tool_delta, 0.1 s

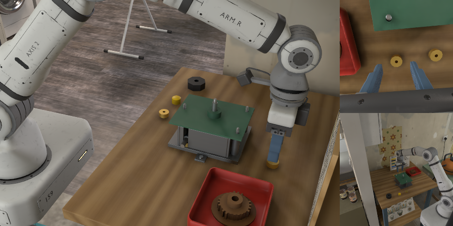R 224 499 604, -1 100 0, 39 0 92, 50. Base. Camera 1412, 0 56 83, 100 0 0

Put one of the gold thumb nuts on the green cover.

R501500503500499500500 B500500500
